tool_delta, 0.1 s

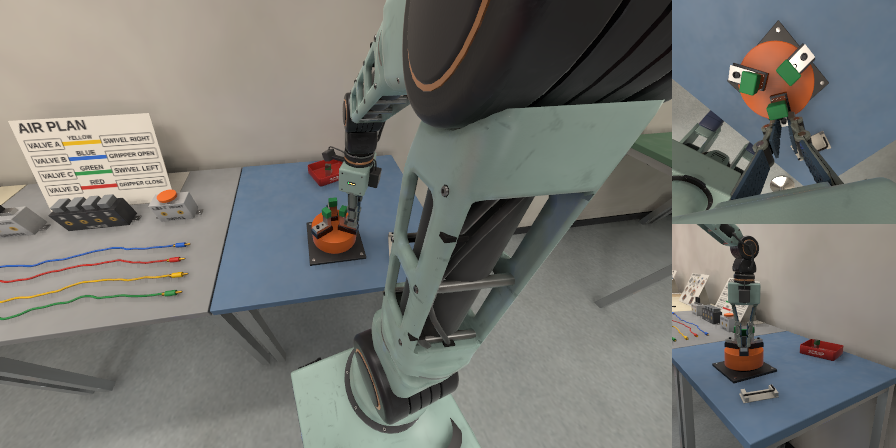R 49 446 429, 0 100 0, 34 0 94, 14. Base. Camera 1391, 0 74 68, 100 0 0

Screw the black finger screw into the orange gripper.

R500500501500500447499
